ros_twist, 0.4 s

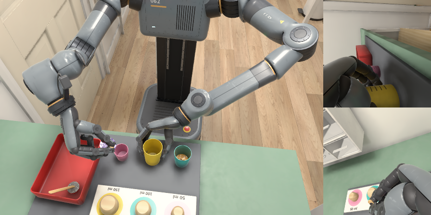R 709 -80 211, -12 83 -54, 90 -13 -41, 0, tips 17 40 122, 24 52 125, 6 51 125, -14 43 56. L 621 10 44, 77 -14 -63, 17 99 -1, 44, tips 17 -14 124, 26 -73 125, 6 -75 124, -15 -74 120. Camera 976 98 752, -60 -10 -79, -17 99 0

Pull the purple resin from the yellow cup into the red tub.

right_twist: {linear: {x: 0.036, y: -0.248, z: -0.082}, angular: {x: 0.18, y: -0.32, z: -0.45}}
right_gripper: {position: 0.000}
right_thumb: {thumb_x: 0.005, thumb_y: 0.023, thumb_z: -0.018}
right_index: {index_x: -0.002, index_y: -0.012, index_z: -0.007}
right_middle: {middle_x: 0.000, middle_y: -0.012, middle_z: -0.010}
right_ring: {ring_x: 0.000, ring_y: 0.000, ring_z: 0.000}
left_twist: {linear: {x: 0.000, y: -0.001, z: -0.006}, angular: {x: 0.00, y: 0.00, z: 0.00}}
left_gripper: {position: 0.028}
left_thumb: {thumb_x: 0.000, thumb_y: 0.000, thumb_z: 0.000}
left_index: {index_x: 0.000, index_y: 0.000, index_z: 0.000}
left_middle: {middle_x: 0.000, middle_y: 0.000, middle_z: 0.000}
left_ring: {ring_x: 0.000, ring_y: 0.000, ring_z: 0.000}
